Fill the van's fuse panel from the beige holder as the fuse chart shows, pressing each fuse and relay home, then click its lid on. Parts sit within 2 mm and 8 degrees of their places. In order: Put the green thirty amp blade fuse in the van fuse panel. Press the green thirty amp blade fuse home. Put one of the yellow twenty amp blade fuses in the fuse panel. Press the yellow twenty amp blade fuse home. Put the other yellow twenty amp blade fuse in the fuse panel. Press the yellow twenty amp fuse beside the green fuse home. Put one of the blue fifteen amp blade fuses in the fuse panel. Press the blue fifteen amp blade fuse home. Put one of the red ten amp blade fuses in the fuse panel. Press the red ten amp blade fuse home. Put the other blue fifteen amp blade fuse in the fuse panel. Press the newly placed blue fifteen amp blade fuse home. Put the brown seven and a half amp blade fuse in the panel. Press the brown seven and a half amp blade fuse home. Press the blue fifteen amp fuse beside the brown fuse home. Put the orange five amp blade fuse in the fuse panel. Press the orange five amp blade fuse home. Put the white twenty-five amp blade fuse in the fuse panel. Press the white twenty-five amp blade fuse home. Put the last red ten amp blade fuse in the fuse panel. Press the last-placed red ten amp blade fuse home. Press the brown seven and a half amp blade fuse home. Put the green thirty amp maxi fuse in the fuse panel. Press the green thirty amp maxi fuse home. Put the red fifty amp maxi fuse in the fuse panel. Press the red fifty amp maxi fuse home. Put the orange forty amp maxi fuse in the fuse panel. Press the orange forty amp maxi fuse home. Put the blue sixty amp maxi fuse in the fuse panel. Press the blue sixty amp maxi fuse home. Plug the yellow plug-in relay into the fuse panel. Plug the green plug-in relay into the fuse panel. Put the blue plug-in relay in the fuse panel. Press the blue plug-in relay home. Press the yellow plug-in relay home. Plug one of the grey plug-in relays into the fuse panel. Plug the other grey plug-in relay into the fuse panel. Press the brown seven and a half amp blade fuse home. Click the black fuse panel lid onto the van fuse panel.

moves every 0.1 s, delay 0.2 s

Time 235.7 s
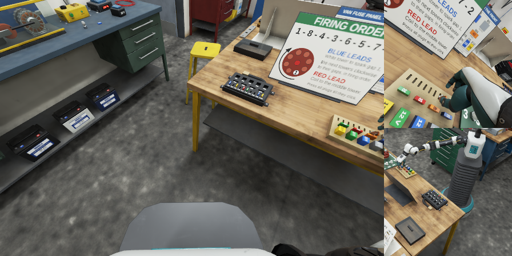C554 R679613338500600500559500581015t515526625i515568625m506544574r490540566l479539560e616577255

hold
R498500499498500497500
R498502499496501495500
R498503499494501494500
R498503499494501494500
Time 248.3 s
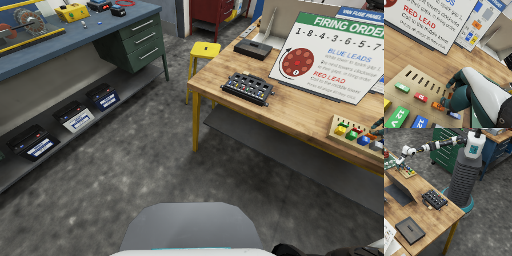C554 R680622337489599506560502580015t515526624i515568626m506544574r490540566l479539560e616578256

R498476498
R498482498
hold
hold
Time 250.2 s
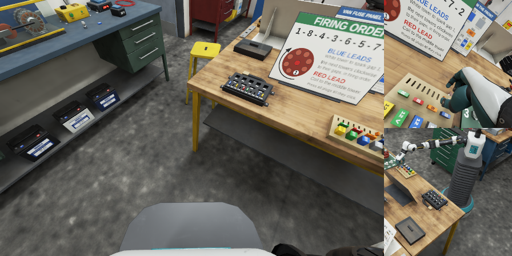C554 R680609337489599506560502580024t515521626i515576627m506544574r490540566l479539560e617573255

hold
Rt500492498
hold
hold
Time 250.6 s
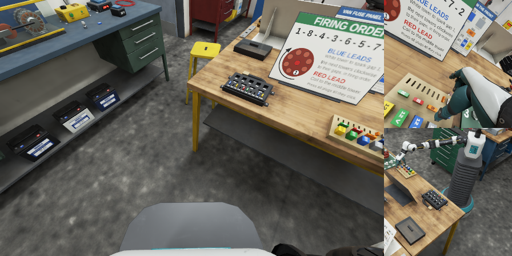C554 R680609337489599506560502580070t515489623i515605624m506544574r490540566l479539560e617573255

hold
R496489498500499500500t500504501i500496501
R493481499500497500500t500515501i499483499
R488481499500491499500t500515500i499483498
R483489499500486498500t500512497i500486492
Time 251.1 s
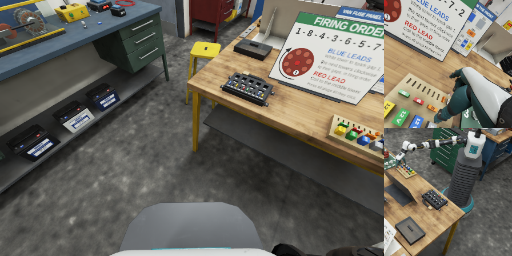C554 R679606337488599506558502581063t515494624i515599625m506544574r490540566l479539560e618572255

R482494499500483497500t500509491i501487484
R484496499500483497500t501512483i502489486
R485497499500482497500i502490492
R485497499500481497500t501511491i501492498
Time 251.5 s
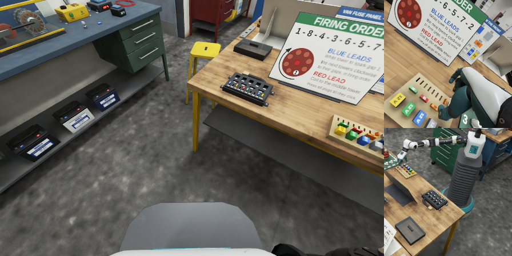C554 R674603338491600503540500592034t516511616i516577610m506544574r490540566l479539560e620569251

R486497499500481497500t500510497i500495500
R486498499500482498500t500501499i500498499
R485498499500483498500t500501499i501496499m500500498r500500498l500500499
R485498499500483497500t500501500i500499500m500499500r500500499l501500500
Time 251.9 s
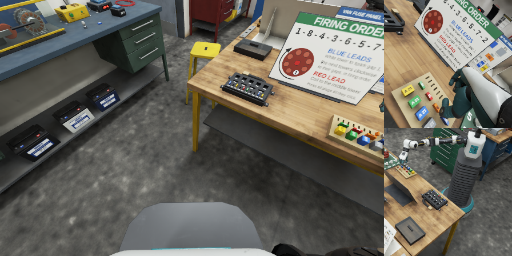C554 R669603338494600501515500599020t517522606i517570608m506544574r490540566l479539560e620568251

R485497499500484497500r500499500
R485497499500485498500t500502500m500500501r500500501
R486497499500487499500t500502499i500498499m500500499r500501500
R487498499500490499500t500502500i500500501m500501500r500501500
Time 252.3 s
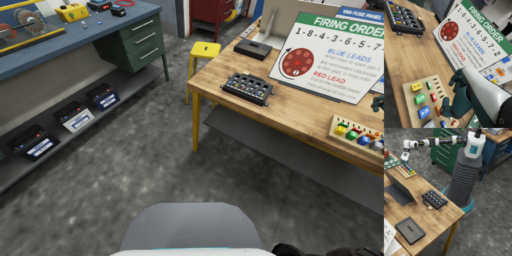C554 R664603338498600500492500600018t517523606i517569607m506543574r490540566l479539560e620568252

R486497499500493499500i500501500
R487497498500496499500
R491497498
Rr500499500
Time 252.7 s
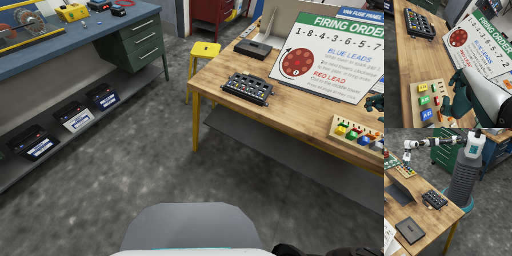C554 R659602339499600500481500598017t516525606i517569607m506544574r490541566l479539560e620568251

R498498498500500500500
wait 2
B501497499
B504488496
B509474492
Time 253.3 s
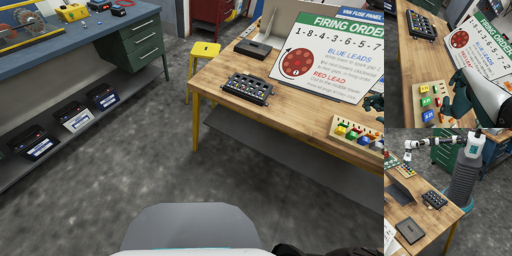C554 R658602338499600500481500598017t517525606i517570607m506544574r490540566l479539560e620567250

B513461488
B517452485
B518446484
B518446483
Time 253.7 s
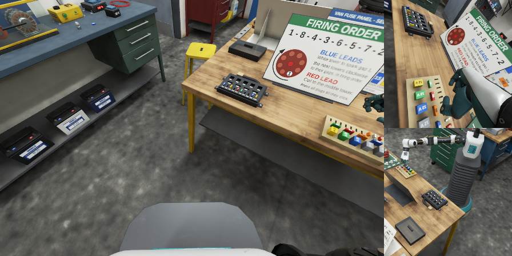C554 R660602338500600500481500598017t517525606i517570607m506544574r490540566l479539560e625568252

B517450484
B515458486
B511468490
B506481495
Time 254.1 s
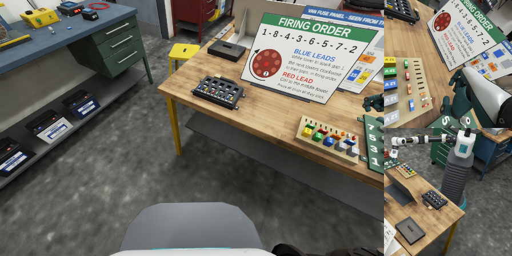C554 R658603338499600500481500598017t517525606i517570607m506544574r490540566l479539560e621567250

hold
hold
hold
hold
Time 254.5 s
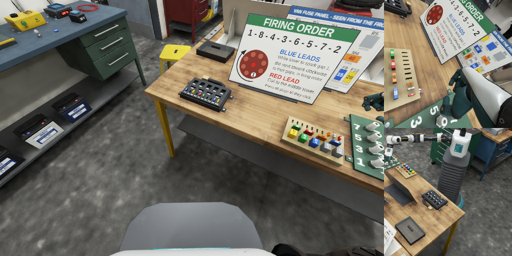C554 R657602338499600500481500598017t517525606i517570607m506544574r490540566l479539560e619566249

hold
hold
hold
hold
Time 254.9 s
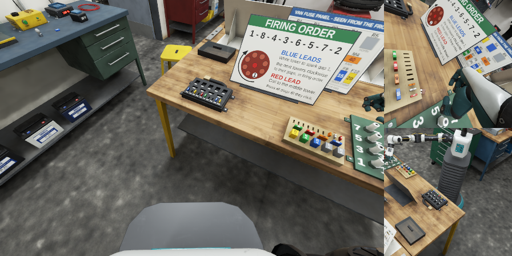C554 R659602338499600500481500598017t517525606i517570607m506544574r490540566l479539560e621567250

hold
hold
R494506499500498500500
R490514499500495500500
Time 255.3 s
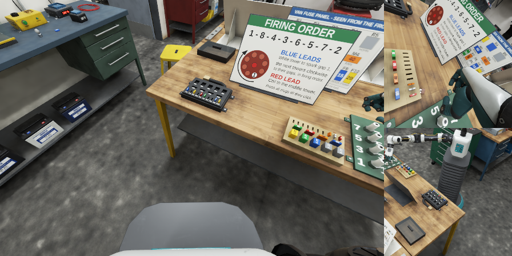C554 R658602339499600500481500598017t517525606i517570607m506544574r490540566l479539560e620567250

R486518499500490500500
R486516499501487500500
R486516500500485500500
R488515500500484499500
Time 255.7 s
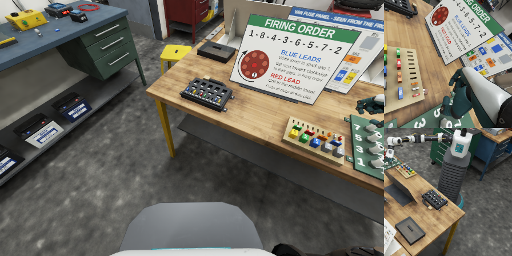C554 R656607339499600500474500597017t517525606i517570607m506544574r490540566l479539560e620568250

R488514500500485499500
R489513499500487500500
R490514499500489500500
R491513499500491500500
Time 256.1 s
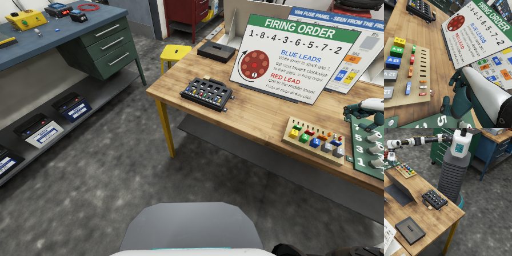C554 R651615339500600500452500588017t517525606i517570607m506544574r490540566l479539560e617575256

R494512498500494500500
R496509498500497500500
R498505498
hold
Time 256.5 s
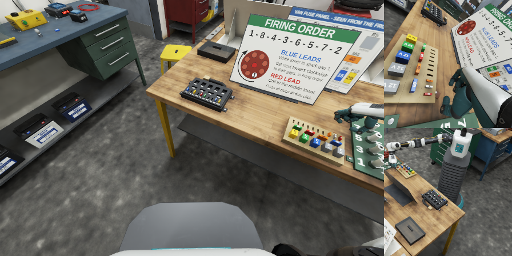C554 R648621339500600500443500582017t517525606i517570607m506544574r490540566l479539560e615578259

hold
hold
R498500498500498500500
R498502498500495500500
R498504498500493500500
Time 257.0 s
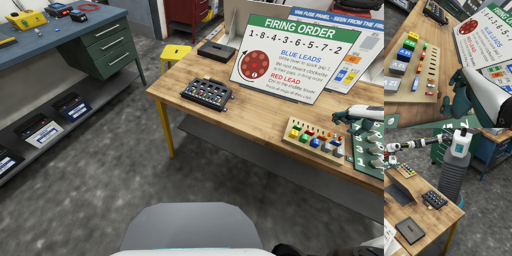C554 R648622339500600500443500582017t517525606i517570607m506544574r490540566l479539560e614578259

R498505498500493499500
R499506497500494499500
R498507497500494500500
R498509497500496500500
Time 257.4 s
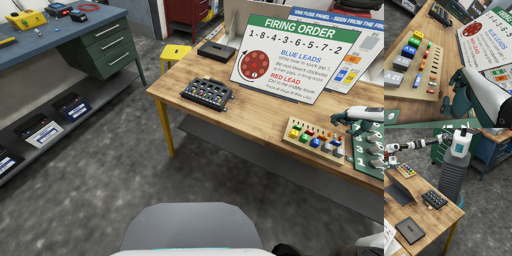C554 R648624339500600500435500576017t517525606i517570607m506544574r490540566l479539560e612579264

R498512498
R498512498
R498510498
R498508498
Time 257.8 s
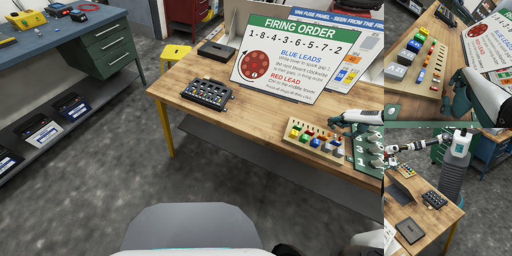C554 R648629339500600500432500573017t517525606i517570607m506544574r490540566l479539560e610580267

R498505498
hold
Ri500500501
Rt501505500i500496501
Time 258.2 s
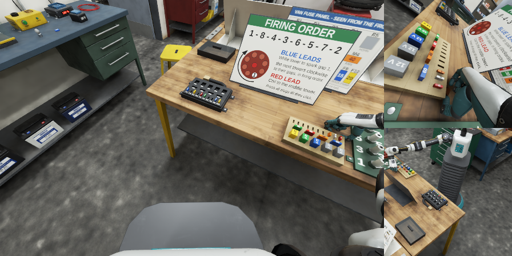C554 R648633339500600500432500573016t517525606i517569607m506544574r490540566l479539560e610581268

hold
Ri501495500
Ri500495500
Rt500501500i500495500
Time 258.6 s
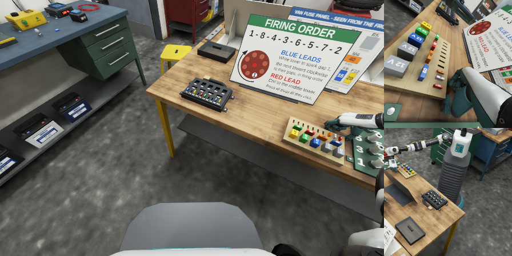C554 R648633339500600500432500573010t517529606i517566607m506544574r490540566l479539560e610581268

Rt500501500i500496501
Rt500503500i500496500
Rt500500499i500499499
Rt501502498i501497498m500500497r500500498l500500498
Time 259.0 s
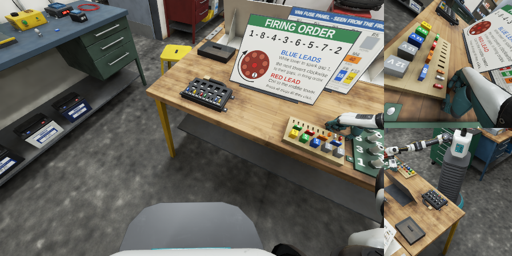C554 R648633339500600500432500573007t517530607i518562608m506544574r490540566l479539560e610581268

Rr500500497l500500497
Rt501504499m500500497r500500497
Rt500503499i500496499m500500497r500500497l501500497
Rm500500497r500500497
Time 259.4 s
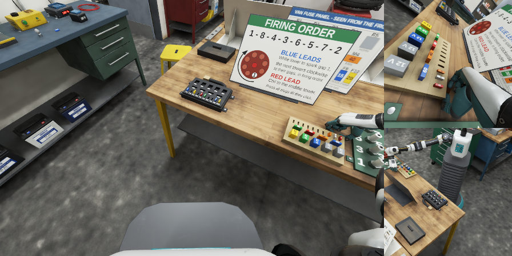C554 R648633339500600500432500573007t518531606i518561607m506544571r490540563l479539557e610581268

Rm500500497r500500497l500500498
hold
Rm500500497r500501498l500501498
hold
R498496499
